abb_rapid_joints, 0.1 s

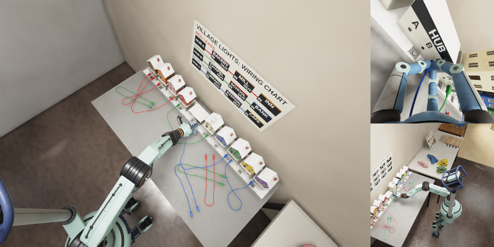R joints -16 60 73 40 -26 30, 783 159 62, 88 -4 -48, 21 -87 44, 3, tips 0 -12 144, 3 2 142, -11 8 145. Torso joints 285. Base. Camera 388 -84 1247, 27 23 -93, 74 -67 5
MoveAbsJ [-15.7,60.0,73.1,40.2,-26.2,29.6], vmax, fine, tool0;
g_MoveTo 3.2;
Set_thumb [0.0,-11.5,144.2];
Set_index [3.3,1.5,141.9];
Set_middle [-11.1,8.0,145.3];
Set_torso [285.1];
Set_base [0.0,0.0,0.0];

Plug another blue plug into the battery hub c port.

MoveAbsJ [-15.5,60.9,71.4,40.9,-25.6,28.7], vmax, fine, tool0;
g_MoveTo 7.0;
Set_thumb [0.0,5.5,134.2];
Set_index [-12.7,-7.5,128.8];
Set_middle [12.9,-7.0,127.3];
Set_base [0.2,0.0,0.0];
